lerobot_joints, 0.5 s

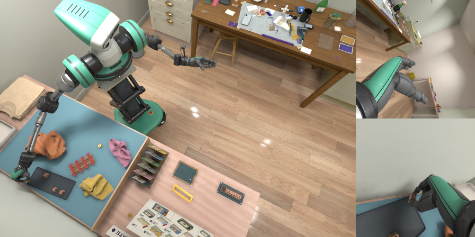R joints -28 54 47 60 18 -51 78, 159 -887 73, 17 -24 -96, -32 -93 18, 4, tips 15 32 124, 16 59 125, 7 44 64, -10 41 57, -21 40 52. L joints -16 36 16 130 152 51 -11, 483 451 329, 98 -2 18, -6 -96 27, 96, tips 15 12 123, 21 -106 124, 4 -106 125, -13 -107 122, -28 -104 102. Torso joints 314. Base. Camera 959 -283 1390, -30 28 -91, 69 72 -1
{"right_j1.pos": -28.0, "right_j2.pos": 53.8, "right_j3.pos": 47.0, "right_j4.pos": 60.2, "right_j5.pos": 17.7, "right_j6.pos": -51.2, "right_j7.pos": 78.5, "right_grip.pos": 5, "right_thumb_x.pos": 15.1, "right_thumb_y.pos": 32.3, "right_thumb_z.pos": 124.1, "right_index_x.pos": 16.3, "right_index_y.pos": 59.0, "right_index_z.pos": 125.2, "right_middle_x.pos": 6.6, "right_middle_y.pos": 44.4, "right_middle_z.pos": 63.9, "right_ring_x.pos": -9.6, "right_ring_y.pos": 40.9, "right_ring_z.pos": 57.3, "right_little_x.pos": -21.4, "right_little_y.pos": 40.1, "right_little_z.pos": 52.1, "left_j1.pos": -15.8, "left_j2.pos": 35.6, "left_j3.pos": 16.4, "left_j4.pos": 130.1, "left_j5.pos": 152.4, "left_j6.pos": 51.1, "left_j7.pos": -10.9, "left_grip.pos": 100, "left_thumb_x.pos": 15.0, "left_thumb_y.pos": 12.0, "left_thumb_z.pos": 123.1, "left_index_x.pos": 21.1, "left_index_y.pos": -105.7, "left_index_z.pos": 124.2, "left_middle_x.pos": 4.0, "left_middle_y.pos": -106.2, "left_middle_z.pos": 125.3, "left_ring_x.pos": -12.6, "left_ring_y.pos": -106.9, "left_ring_z.pos": 121.5, "left_little_x.pos": -28.1, "left_little_y.pos": -104.4, "left_little_z.pos": 102.2, "t1.pos": 314.0, "forward.pos": 0.0, "left.pos": 0.0, "turn_left.pos": 0.0}

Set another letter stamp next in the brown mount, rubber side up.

{"right_j1.pos": -38.5, "right_j2.pos": 49.3, "right_j3.pos": 56.9, "right_j4.pos": 74.0, "right_j5.pos": 29.4, "right_j6.pos": -48.5, "right_j7.pos": 61.3, "right_grip.pos": 0, "right_thumb_x.pos": 18.1, "right_thumb_y.pos": 49.3, "right_thumb_z.pos": 119.1, "right_index_x.pos": 18.6, "right_index_y.pos": 43.6, "right_index_z.pos": 119.5, "right_middle_x.pos": 6.6, "right_middle_y.pos": 45.4, "right_middle_z.pos": 62.7, "right_ring_x.pos": -10.3, "right_ring_y.pos": 43.5, "right_ring_z.pos": 55.7, "right_little_x.pos": -21.6, "right_little_y.pos": 41.6, "right_little_z.pos": 50.5, "left_j1.pos": -15.8, "left_j2.pos": 35.6, "left_j3.pos": 16.4, "left_j4.pos": 130.1, "left_j5.pos": 152.4, "left_j6.pos": 51.1, "left_j7.pos": -10.9, "left_grip.pos": 100, "left_thumb_x.pos": 15.0, "left_thumb_y.pos": 11.9, "left_thumb_z.pos": 123.1, "left_index_x.pos": 21.1, "left_index_y.pos": -105.6, "left_index_z.pos": 124.2, "left_middle_x.pos": 4.0, "left_middle_y.pos": -106.2, "left_middle_z.pos": 125.3, "left_ring_x.pos": -12.6, "left_ring_y.pos": -106.9, "left_ring_z.pos": 121.5, "left_little_x.pos": -28.1, "left_little_y.pos": -104.4, "left_little_z.pos": 102.2, "t1.pos": 314.0, "forward.pos": 0.1, "left.pos": 0.0, "turn_left.pos": 0.0}
